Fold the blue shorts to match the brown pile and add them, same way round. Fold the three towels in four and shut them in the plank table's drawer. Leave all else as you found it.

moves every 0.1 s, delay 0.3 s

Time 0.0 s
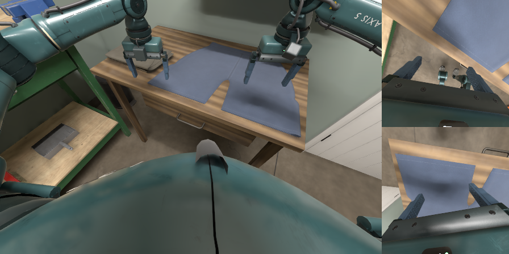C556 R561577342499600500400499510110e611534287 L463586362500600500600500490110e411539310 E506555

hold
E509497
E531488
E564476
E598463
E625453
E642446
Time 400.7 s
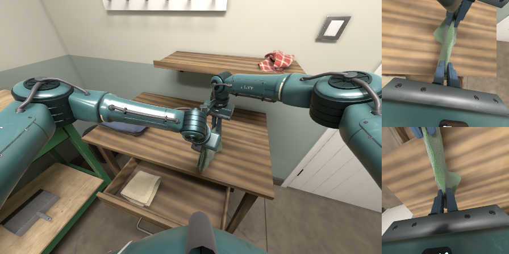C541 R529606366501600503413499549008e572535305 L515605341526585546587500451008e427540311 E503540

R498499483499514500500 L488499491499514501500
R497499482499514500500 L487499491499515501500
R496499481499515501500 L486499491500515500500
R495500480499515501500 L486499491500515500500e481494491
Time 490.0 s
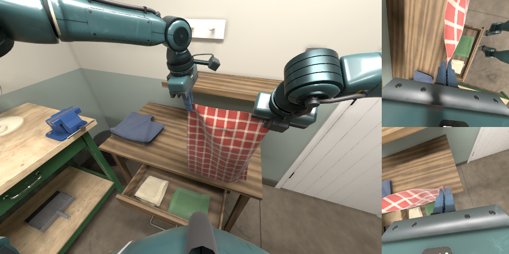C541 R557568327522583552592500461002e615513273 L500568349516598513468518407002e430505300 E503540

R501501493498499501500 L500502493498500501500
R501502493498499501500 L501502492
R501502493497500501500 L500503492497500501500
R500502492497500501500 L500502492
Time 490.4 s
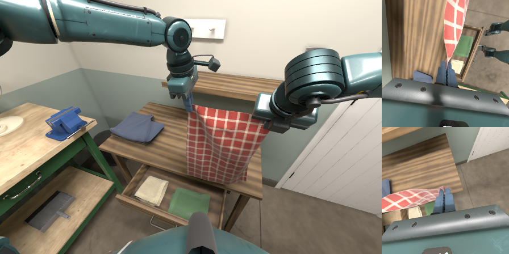C541 R557568326521584550592500461002e616513272 L500569348515598512468517407002e430504300 E503540

R501503492497499501500 L500503493497500501500
R501503493497499501500 L500503493
R501504494497499501500 L501504493497500501500
R501504494497500501500 L501504494497500501500
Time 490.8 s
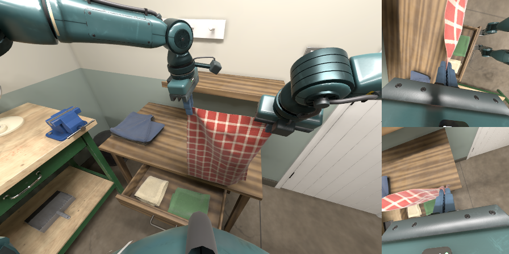C541 R558569322519586547593500462002e617514271 L500570344514599509468514406002e430504300 E503540

R501504495497500501500 L501505495497500501500
R501504496497499501500 L501505496498500501500
R501504498497499501500 L501505497498500501500
R502505499498499501500 L501506498
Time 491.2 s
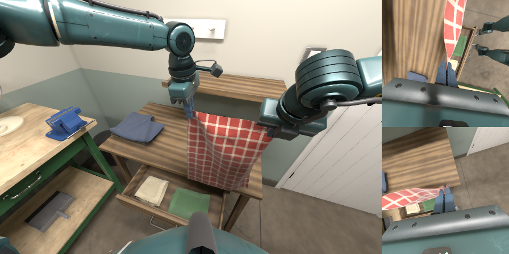C541 R558571320518588544593500463002e618515270 L501571342513599506468510406002e431505301 E503540

R502506500 L502507500
R502508500500499500500 L502508500
R502509500500499500500 L502508501e502500500
R502509501500499500500 L502509501500500499500
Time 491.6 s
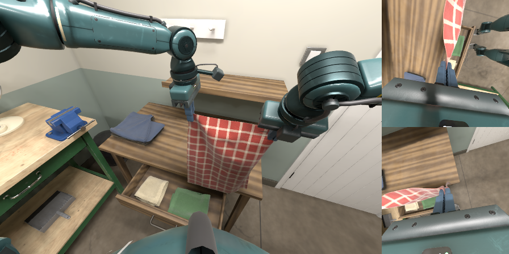C541 R559573319516590541594500465002e619517270 L501574341512599504468507406002e431506301 E503540

R502508501500499500500 L502508502
R502508502500499500500 L501508502501500500500
R502507503500499500500 L501506503
R502505503501499500500 L502504503501500500500
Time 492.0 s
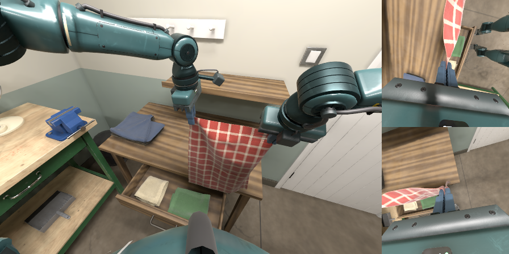C541 R559577319515590541594500466002e620519270 L502577341513599504468508406002e432507302 E503540

R502503506501498500500 L502503506501500499500
R502502509502498500500 L502502509502500499500
R502501514502498499500 L503501514503500499500
R503501517502498499500e499499502 L504500518503500499500
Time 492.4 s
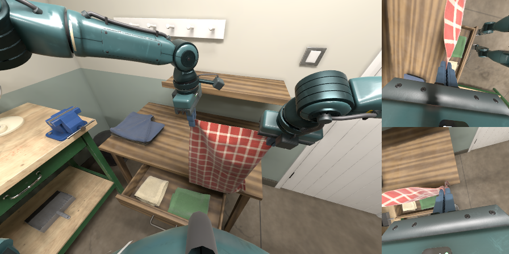C541 R560579320514589542595500468002e621520270 L503580342513599505468509406002e433508303 E503540

R504501520502498499500e498499503 L504501520502500499500
R504501521503498500500e498501503 L504501521503500499500
R503502521503497500500 L504501521503500499500
R503501520503497499500 L503501521503500499500
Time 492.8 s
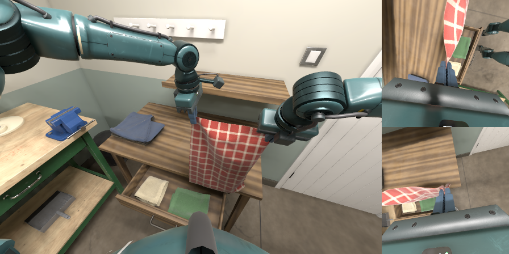C541 R562580328514588545596500471002e620520271 L504580350514599509468514406002e435511304 E503540

R502501519502497499500 L502501520504500499500
R500502518502497500500 L501502519505500498500e505502501
R500502518503497500500 L500502519506500498500
R500503518503497499500 L500502519506500498500
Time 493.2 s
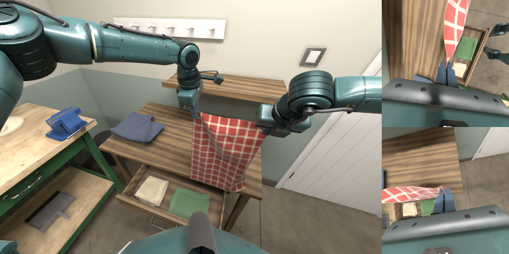C541 R563580335513586549597500474002e619522272 L505581358516598513468518407002e438514306 E503540

R500503519502496499500 L500503519505500498500
R499503519502496500500 L500503519505500498500
R500503518502497500500e496499505 L501503519506500498500
R501505516502497500500 L501503518506500498500
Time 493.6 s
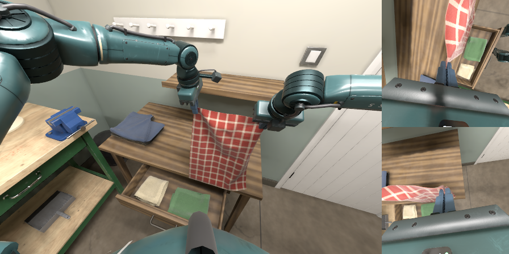C541 R563581343511585552598500479002e618523275 L506581366518596521469526409002e439515307 E503540

R502505516503496500500 L501504517506500498500
R502506516503496499500 L502506516505500498500
R502506515502496500500 L503506516505500498500
R502507515502496500500 L503507516506500498500
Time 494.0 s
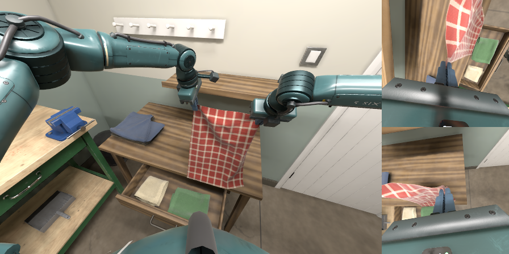C541 R563583351509583555599500484002e617524277 L506583374521594528469533411002e440518308 E503540

R503508514502496500500 L503507516506500498500
R503509514502496500500 L503508515505500498500e506505502
R503509514502496500500 L503508514505500498500
R502509513503496500500 L504509513505500498500
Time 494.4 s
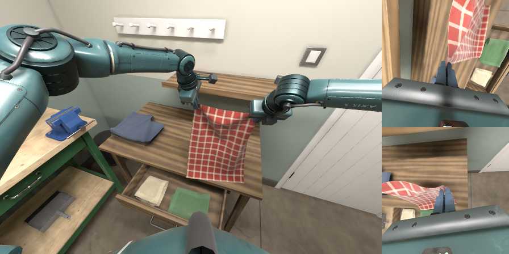C541 R564586357506581558599500489002e616526278 L507586380523591535470541414002e442522309 E503540

R503509512502497500500 L503508513505500499500
R503509513502497500500 L503508513505500499500
R503509512502496500500 L503508513505500498500
R503508511502496500500 L504508512505500498500
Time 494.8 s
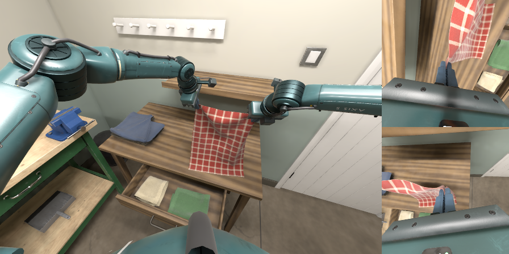C541 R565590363503579561600500495002e616529280 L508590386526587541471547417002e445525310 E503540

R504508511502496500500 L504508511505500498500
R503508510502496500500 L504508510504500499500
R503508510502497500500 L503508510504500499500
R502508509502497500500 L503507510504500498500
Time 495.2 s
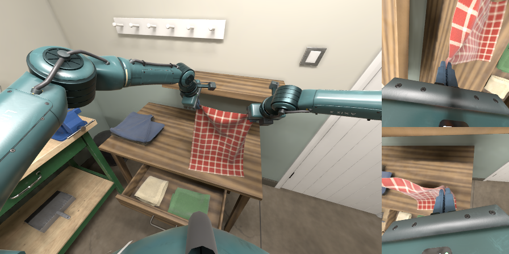C541 R567594368500578563600500500002e616532281 L510593391527584547472554420002e447529311 E503540

R502508509502497500500 L502508510504500498500
R502508508501496500500 L503507509504500499500
R503508508501497500500 L503507508504500499500
R503507507501497500500e497500503 L503507508503500499500
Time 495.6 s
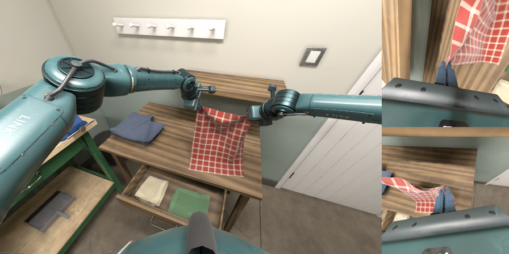C541 R568597372497576565600500505002e615534282 L511597396529581551474558423002e448534312 E503540

R502507507501497500500e497500503 L502506508503500499500
R502506506501498500500 L503506506503500499500
R502504504501499500500 L502504504
hold
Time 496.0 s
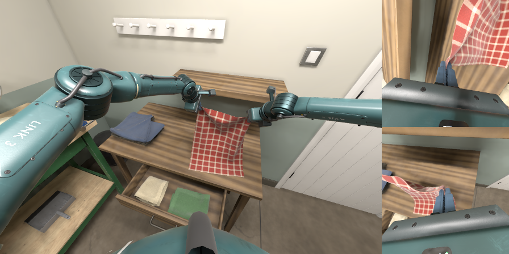C541 R569600376494575566600500509002e614535283 L512599399530578555474562426002e451537312 E503540

hold
hold
hold
hold
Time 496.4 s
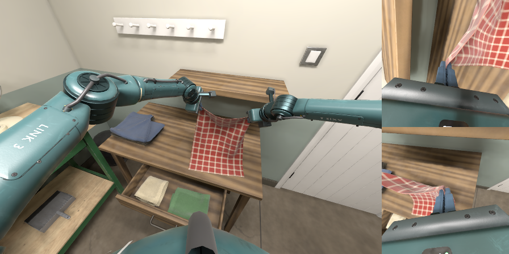C541 R570601377493574567599500511002e614536283 L512601401530576557475564427002e452539312 E503540

hold
hold
hold
hold
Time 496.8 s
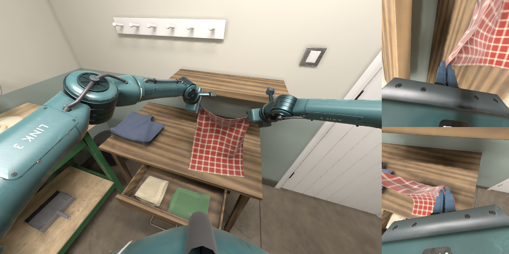C541 R570601377493574567599500511002e614536283 L512601401530576557475564427002e452539312 E503540

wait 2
R500502505501499501500 L499501503501498499500
R500504510502497501500 L498503505502496499500
R501505514502496501500 L498505507502495499500
R501505516502496501500 L497505508502495499500
R501506516503496500500 L497505509503494499500
R501506517504495500500 L497506510503493499500
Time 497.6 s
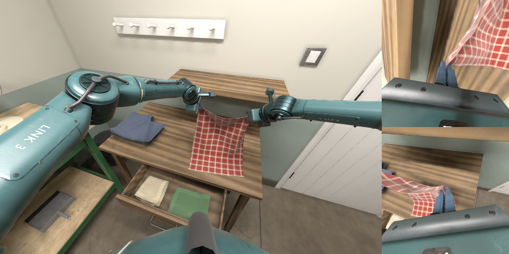C541 R570603381490573568599500514002e613537285 L512602402529575560479566427002e453539312 E503540

R500506517504495501500 L497506510503493500500
R500508516503495501500 L497506509503494499500e507511500
R500508515504495501500 L497506509503496499500e505513499
R500508514505494501500 L497507508503498499500e504513500
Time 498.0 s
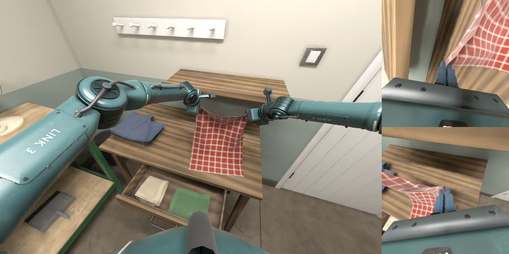C541 R570605388485569571598500520002e610540288 L510604406524573565486568428002e457542312 E503540

R499507513505494502500 L499507507503499500500e504513498
R499507511504494502500 L499506507503500500500e505511498
R499507510504495501500 L499507506503500499500
R499506509504495501500 L498506506503500499500
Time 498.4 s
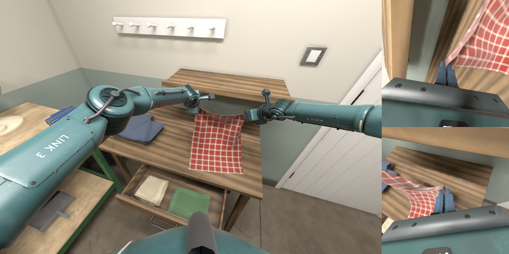C541 R570608394478565573596501528002e607544290 L509607410521570568489571431002e458548311 E503540

R499505508504496501500 L499505505
R500505506503497501500 L500504504502500500500
R500503503502498501500 L500503502
hold
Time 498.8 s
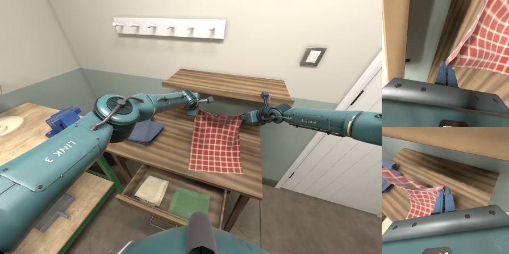C541 R570611398473560575594500534002e606549291 L508610412522567571490574433002e460552311 E503540

R500499500
hold
hold
hold
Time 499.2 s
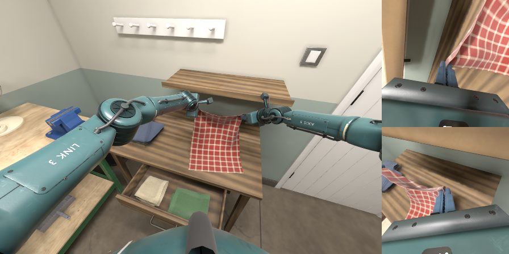C541 R570612399471558576593501536002e606552291 L508610412522566571490574434002e461553311 E503540

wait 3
R500503500 L500503500
R500511500e499509501 L500510500e501510500
R500520500e499517501 L501519500e501519499
R500525500e499523500 L501526501e502526499
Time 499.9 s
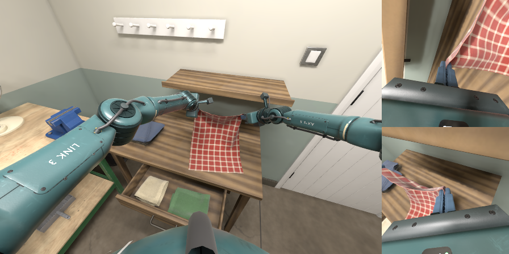C541 R570612399471558576593500536002e606552291 L508610412522566571490574434002e461553310 E503540

R500523500e500524500 L500525501e501525499
R500521500e500522500 L500522500e500522500
R500520500e500521500 L500519500e499520500
R499516500e501518500 L500515500e498517501
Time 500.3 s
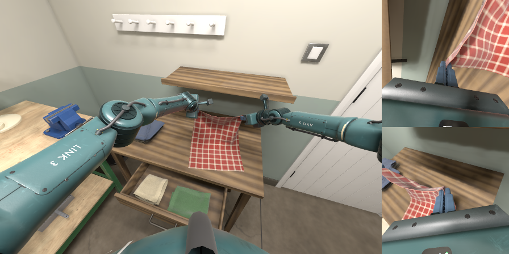C541 R570613399471558576593500536002e605554291 L508612412522566571490574434002e462555310 E503540

R500508499e502510499 L500508501e498509501
R500501499
hold
hold
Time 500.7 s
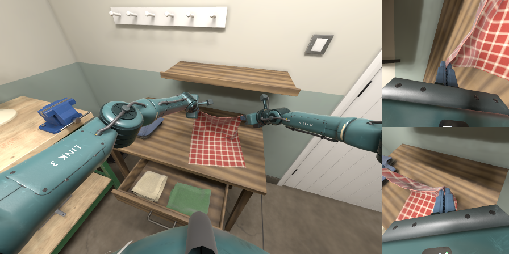C541 R570613399471558576593500536002e605553291 L508611412522566571490574434002e461554310 E503540

hold
hold
hold
hold
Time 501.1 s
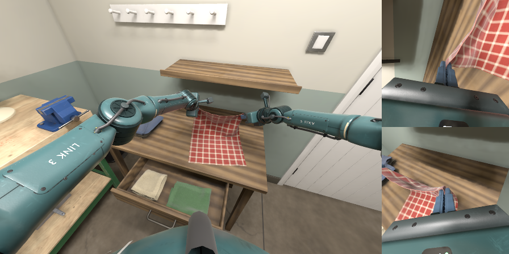C541 R570611399471558576593500536002e606551291 L508610413522566571490574434002e461552310 E503540

hold
hold
R500500500
hold
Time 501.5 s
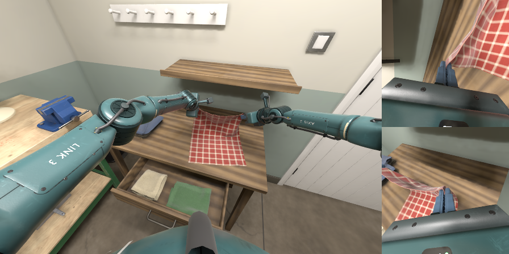C541 R570611399471558576593500536002e606551291 L509610413522566571490574434002e461552310 E503540

hold
L500500500
hold
R499501500500498499500 L499501499
R499503500501497498500 L498503498500499500500
R499504500502496497500 L497504497499498500500
R498505499502495497500 L497505497
R498505499502495497500 L496506496499499500500
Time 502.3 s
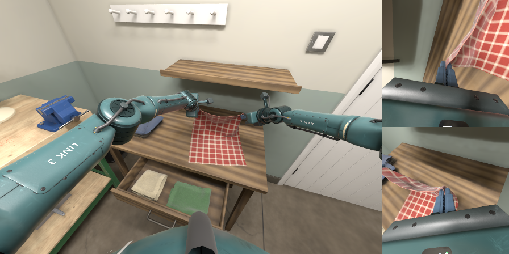C541 R570612399470559575593499538002e605553291 L508611412522566572490574434002e460552311 E503540

R498506499502494497500 L497507495499498500500e493500500
R498506499502494497500 L497506494e493499502
R498508498502494496500 L497507493499498500500e492499501
R498508497502493496500 L497508493499498500500
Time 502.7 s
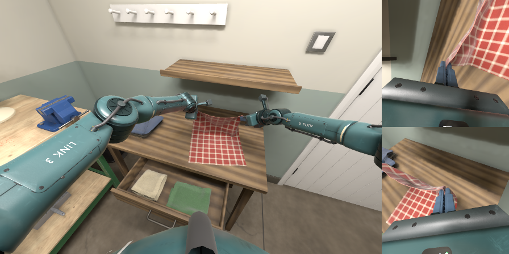C541 R569614399467558575590493544002e606557290 L507613410520568571491573433002e458551311 E503540

R498508497503493496500 L497509492499497500500
R499508497503493496500 L496509492
R498509496503493495500 L496509491499498500500e491501501
R497510495503492495500 L496510490
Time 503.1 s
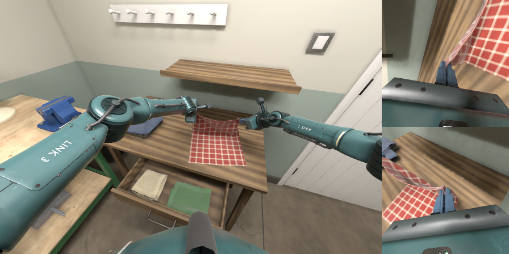C541 R569618398464557574584487552002e605562289 L506616407518568571494572431002e456551312 E503540

R497512493503491494500 L497512488499499500500
R498512489504490494500 L498513487e488505500
R499512486504490494500 L499513486499500500500e488507500
R499513484504490494500 L498514485498500500500
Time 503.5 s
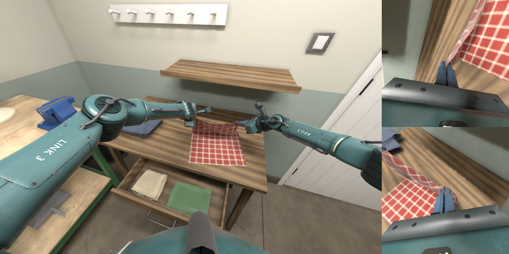C541 R568622396460557572577478560002e605567287 L504621403516569570495572431002e452551312 E503540

R498514484504490494500 L499513484
R499514483504490494500 L498514484
R498513483503490494500 L499514484499500500500
R498513483503490494500 L498515484
